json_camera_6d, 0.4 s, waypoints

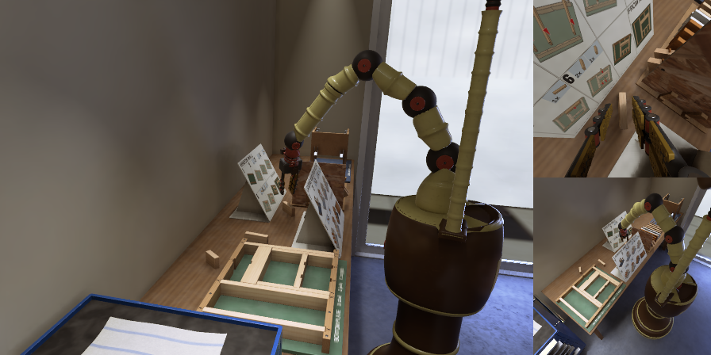R 96 55 1782, -7 76 65, 90 -23 36, 38. Base. Camera 1506, 2 -95 -30
{"arm": {"position": [0.096, 0.055, 1.782], "rotation": [-0.426, -0.611, 0.667, 0.902, -0.231, 0.364], "gripper": 0.038}, "base": [0.000, 0.000, 0.000]}

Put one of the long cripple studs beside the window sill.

{"arm": {"position": [0.103, 0.136, 1.809], "rotation": [-0.434, -0.605, 0.667, 0.898, -0.233, 0.373], "gripper": 0.038}, "base": [0.000, 0.000, 0.000]}
